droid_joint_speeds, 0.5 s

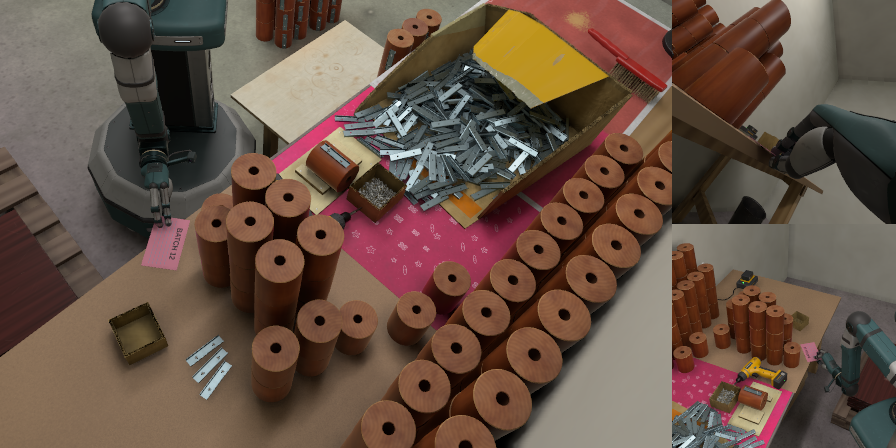R joints -8 69 123 -107 4, 579 91 687, 83 16 -53, 53 2 85, 2, tips 15 36 124, 21 51 126, 4 54 125. Torso joints 487. Camera 1257 301 1829, -51 13 -85, 5 99 13

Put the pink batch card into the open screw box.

[0.00, -0.61, 0.40, 0.41, 0.01, 1.00, 0.000, 0.000, 0.000, 0.000, 0.000, 0.000, 0.000, 0.000, 0.000, 0.000]
